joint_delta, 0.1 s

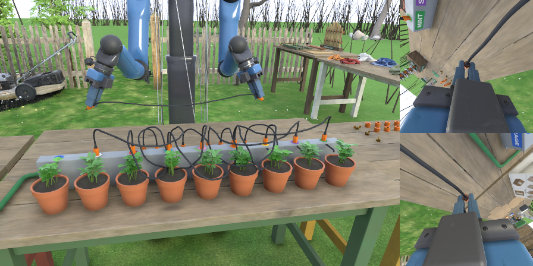R joints 15 9 114 -23 -109 -81, 466 -408 199, 9 -41 -91, 81 -51 31, 12. L joints -8 -2 126 -28 -110 -63, 438 261 198, 24 41 -88, -80 -43 -42, 12. Torso joints 749. Base. Camera 1506 -200 518, -90 18 -40, 18 98 2

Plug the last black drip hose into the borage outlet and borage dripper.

R528577430562508557488 L492536495540499585488 B500500500
